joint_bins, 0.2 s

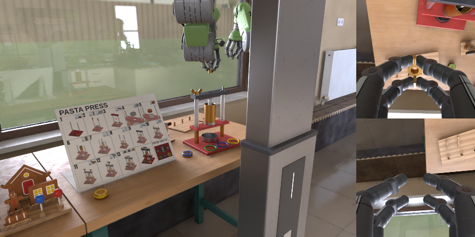R joints 38 21 68 39 122 155 -5, 534 -513 385, 24 -3 -97, 9 100 0, 22, tips 18 -19 146, 18 19 147, -18 19 147, -18 -19 147. L joints -50 39 57 14 58 -144 18, 450 -239 341, -2 0 -100, 0 100 0, 0, tips 18 5 146, 18 -9 146, -18 -8 145, -18 7 145. Torso joints 832. Base. Camera -591 804 509, 75 -60 -28, -63 -78 -2

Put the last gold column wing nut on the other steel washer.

127 135 119 128 131 124 132 46 128 128 128 128 128 128 128 128 128 128 128 128 129 136 117 129 126 132 124 0 128 128 128 128 128 128 128 128 128 128 128 128 128 86 141 128
